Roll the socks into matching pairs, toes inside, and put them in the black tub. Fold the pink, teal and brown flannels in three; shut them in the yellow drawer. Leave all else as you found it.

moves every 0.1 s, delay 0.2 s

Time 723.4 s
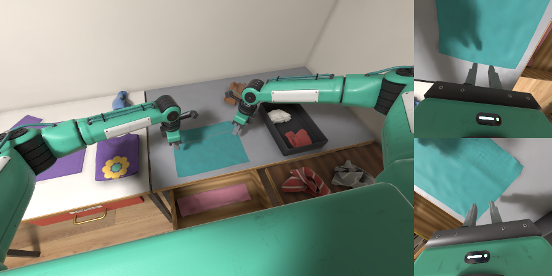C554 R533658373485599496545511589029e616566332 L469661356500600499524499403026e393589305 E488554

R501504493503481496500 L502501491501500500500
R501505493503481496500 L502503490
R500505493503481496500 L502503490
R500505494502481496500 L502503491
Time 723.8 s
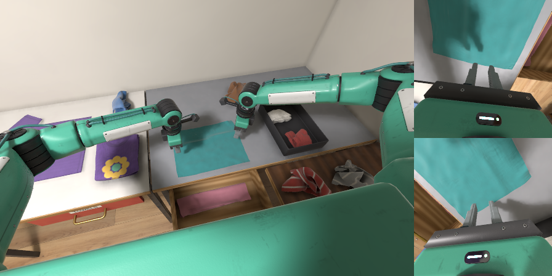C554 R534659371490599496522506597029e614565333 L469661353500600499524499403026e392589304 E488554

R500505494502481496500 L502503491501500500500
R501506494503481497500e493500504 L502503490
R500505495503482497500e494497504 L502502491
R500502497502489498500 L501501494
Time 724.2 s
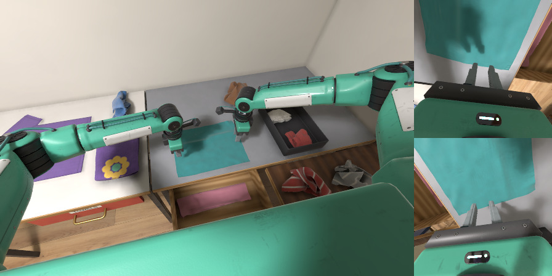C554 R534662368498600499490501599029e612565334 L471663349500600500524500403026e391590303 E488554

hold
hold
R500499499500500500500
hold
R500501498 L499500499
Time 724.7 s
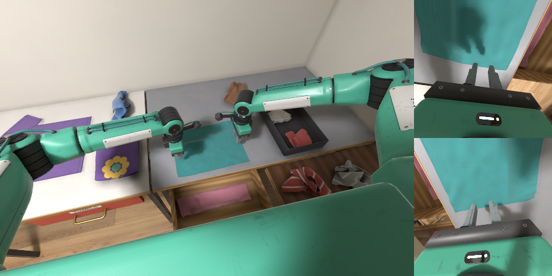C554 R534663367500600501477499597029e611564335 L471664347500600500524500403026e391591303 E488554

R501508495 L501507500
R503515492500500500497 L503514501
R504517492 L504516500
R504515493 L503514501
R503513494 L501512500
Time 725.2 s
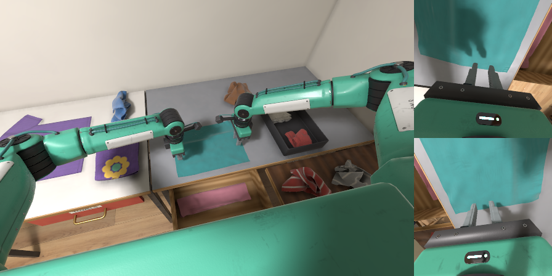C554 R535666366500600501476499597029e611566335 L472666348500600500524500403026e392592303 E488554

R501510496 L500510499
R500507497 L500507499
R499506498 L500506500
R499505499 L500505500
